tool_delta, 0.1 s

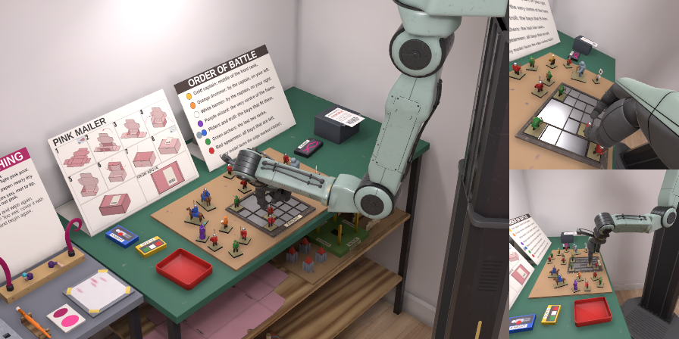R 30 1295 1790, -10 98 18, 75 -4 66, 8, tips 19 37 149, 21 77 150, 9 53 80, -13 50 71. Base. Camera 1370, -1 55 83, 100 1 0

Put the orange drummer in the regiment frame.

R513478484500492492501t500499500i500499500m499500506r500499507 B500500500
